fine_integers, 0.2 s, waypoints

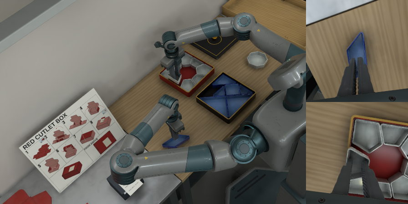R 679 113 959, 0 0 -100, 20 -98 0, 22. L 396 330 949, 0 0 -100, 100 -2 0, 5. Base. Camera -387 722 2419, 55 -23 -80, -56 -81 -15
67915,11281,95930,31248,3078,33,2151,39636,32991,94878,22376,22010,-7,487,0,0,0

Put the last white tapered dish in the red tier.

67947,11049,96018,31248,3074,37,2528,39654,32889,94867,22379,22009,-10,744,0,-2,2
